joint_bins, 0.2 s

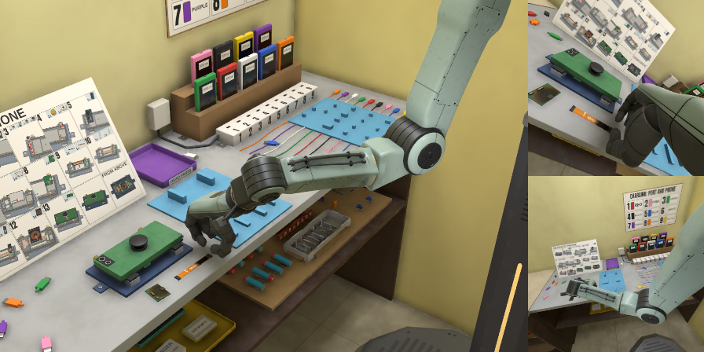R joints -62 12 87 -38 -85 70, 432 406 18, 5 -1 -100, 99 -16 5, 6, tips 22 39 129, 24 74 130, 8 52 90, -13 48 79. Torso joints 682. Camera -282 1248 874, 48 -70 -52, -82 -57 1

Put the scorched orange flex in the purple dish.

128 128 126 128 130 129 11 128 128 128 128 128 128 128 128 128 128 128 128 128
